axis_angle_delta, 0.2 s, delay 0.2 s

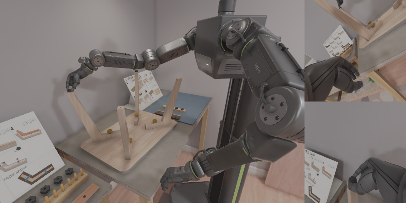R 750 -65 350, 27 48 -83, 87 -49 0, 7, tips 14 26 104, 13 55 105, 6 37 53, -8 36 48, -19 35 43. L 301 282 61, 19 -5 -98, -93 29 -20, 13, tips 13 -27 104, 17 -52 106, 3 -52 105, -11 -52 102, -23 -54 92. Base. Camera 394 726 605, -6 -92 -39, -100 7 -1

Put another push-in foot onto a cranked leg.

right position: 0.0 0.0 -0.1; rotation: -0.22 0.96 -0.17 0.1; gripper: 1.2; thumb: 0.0 -0.4 0.0; index: 0.0 0.4 0.0; middle: 0.0 0.0 0.0; ring: 0.0 0.0 0.0; little: 0.0 0.0 0.1
left position: 0.0 0.0 0.0; gripper: 1.3; thumb: 0.0 0.0 0.0; index: 0.0 0.0 0.0; middle: 0.0 0.0 0.1; ring: 0.0 0.0 0.0; little: 0.0 0.0 0.0
base: 0.0 0.0 0.0
